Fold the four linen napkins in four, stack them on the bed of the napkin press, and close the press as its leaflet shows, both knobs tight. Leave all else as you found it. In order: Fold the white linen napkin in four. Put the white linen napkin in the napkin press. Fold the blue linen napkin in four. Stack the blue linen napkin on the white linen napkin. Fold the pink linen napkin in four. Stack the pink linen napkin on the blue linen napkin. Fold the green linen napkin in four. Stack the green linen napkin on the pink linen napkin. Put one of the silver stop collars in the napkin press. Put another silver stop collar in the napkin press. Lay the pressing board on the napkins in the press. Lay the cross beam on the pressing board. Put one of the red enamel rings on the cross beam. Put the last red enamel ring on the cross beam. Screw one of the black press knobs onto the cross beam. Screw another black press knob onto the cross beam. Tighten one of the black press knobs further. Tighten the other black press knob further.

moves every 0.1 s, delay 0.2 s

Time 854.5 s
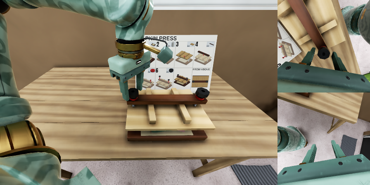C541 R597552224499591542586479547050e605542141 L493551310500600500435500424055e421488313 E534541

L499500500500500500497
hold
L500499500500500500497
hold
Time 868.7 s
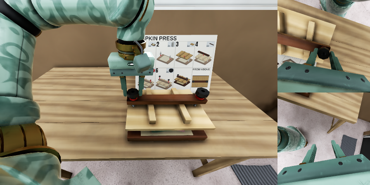C541 R597552224499591542586479547050e605542141 L493551310499600499400499494039e422500323 E534541

L499499500500500500497
hold
L500499499
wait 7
L500499499500500500517
hold
hold
hold
hold
hold
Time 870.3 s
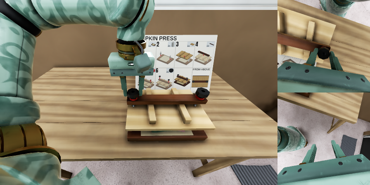C541 R597552224499591542586479547050e605542141 L494551310499600499400499494056e422500323 E534541

L499500500
hold
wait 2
L500500500500490500500
L500500500500471500500
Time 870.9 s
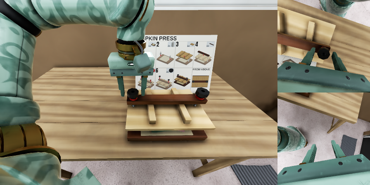C541 R597552224499591542586479547050e605542141 L493551310499600499400499494056e422500323 E534541

L499499500500458500500
L499499499501466500500
L500499499501484500500
L500499500500496500500
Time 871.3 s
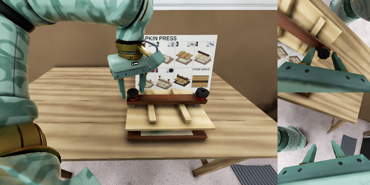C541 R597552224499591542586479547050e605542141 L493551310500600500415500448056e421496320 E534541

hold
hold
hold
L500500500500500500497
hold
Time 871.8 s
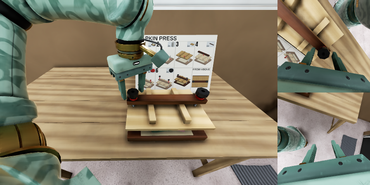C541 R597552224499591542586479547050e605542141 L493551310500600499417500444056e421496320 E534541

L500500500500500500497
hold
L500499499500501500497
hold
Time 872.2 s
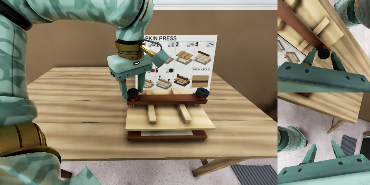C541 R597552224499591542586479547050e605542141 L493551310500600499417500444050e421496320 E534541

L499499499500500500497
L499500500
L500500500500500500497
hold
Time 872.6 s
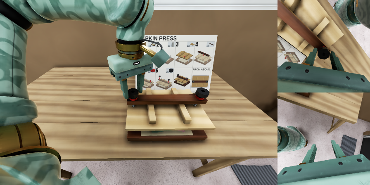C541 R597552224499591542586479547050e605542141 L493551310500600499417500445044e421496320 E534541

L500499499500500500497
hold
L499500500500500500497
hold
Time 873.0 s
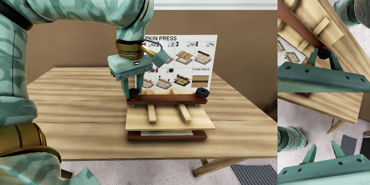C541 R597552224499591542586479547050e605542141 L494551310500600499417499445037e422496320 E534541

L499500500500500500497
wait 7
L500499500
hold
hold
hold
L499499500500502500500
L499499500500507500500
L499499500500510500500
L500499500500509500500
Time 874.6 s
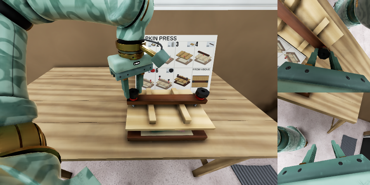C541 R597552224499591542586479547050e605542141 L493551310500600499415499447037e421497320 E534541

L500499500500507500500
L499500500500498500500
hold
hold
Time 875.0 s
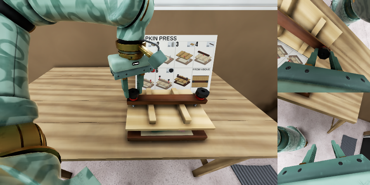C541 R597552224499591542586479547050e605542141 L494551310500600499410499455037e422497321 E534541

hold
hold
L500500500500500500519
hold
hold
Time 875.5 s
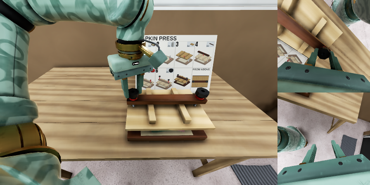C541 R597552224499591542586479547050e605542141 L493551310500600499412500453042e422497321 E534541

L499499499
hold
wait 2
L500496500
L500492500e501500500
